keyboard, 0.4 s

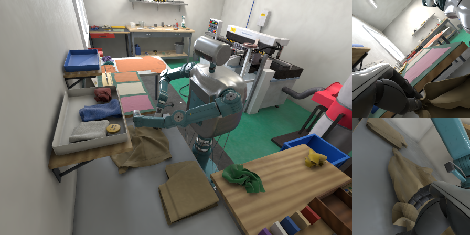R -78 832 1009, -3 99 -10, -29 -11 -95, 63, tips 15 8 124, 21 86 125, 4 86 125. L -243 798 1025, -18 88 43, 34 47 -82, 0, tips 16 -38 125, 22 -51 126, 8 -50 126. Base. Camera 860, 4 59 80, 100 -7 0

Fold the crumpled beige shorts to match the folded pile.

R> x14 thumb 0 8 0 index 0 -7 0 middle 0 -7 0
